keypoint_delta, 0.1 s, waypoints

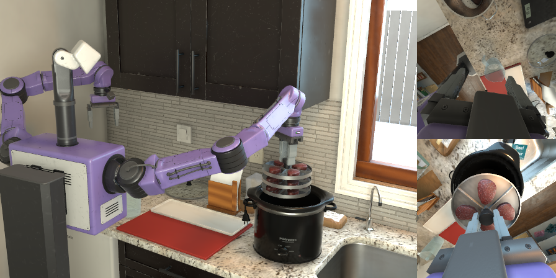R 272 534 1634, -1 100 0, 46 0 -89, 32. L -424 504 1996, 0 100 0, 92 0 39, 94. Base. Camera 1780, 0 27 96, 100 -1 0

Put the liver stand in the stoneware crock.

R516519499509500490500500508 L497499500501501500501501500
